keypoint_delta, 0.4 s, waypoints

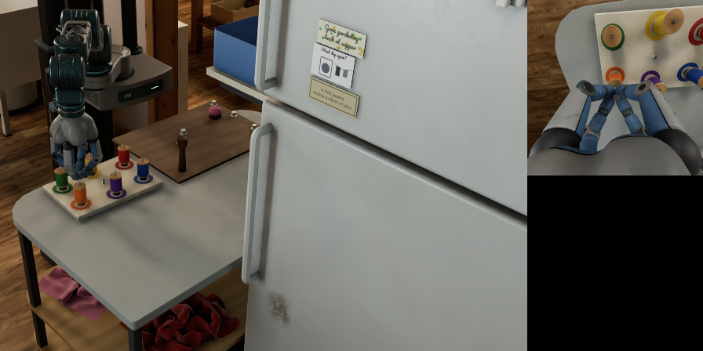R -396 871 1338, 0 100 0, 100 0 -7, 10, tips 0 -13 157, 14 0 158, 0 16 157, -15 0 158. Camera 988, 4 54 84, 100 -7 0

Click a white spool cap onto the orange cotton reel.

R499514501510500498489500500t500506497i489500495m500489494r511500495
